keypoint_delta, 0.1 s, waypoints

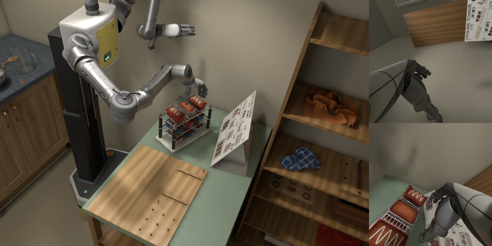R 109 937 1270, 1 100 0, 73 -1 68, 89, tips 10 -2 134, 25 103 135, 7 104 136, -12 104 132. L 42 730 1573, 53 37 76, -84 35 42, 104, tips 9 10 133, 25 -112 135, 6 -113 135, -11 -113 131. Camera 1245, 4 66 75, 100 -7 0

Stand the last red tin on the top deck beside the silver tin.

R495495479498499500498500500t500500500m500500500r500500500 L500499501500502499500502500
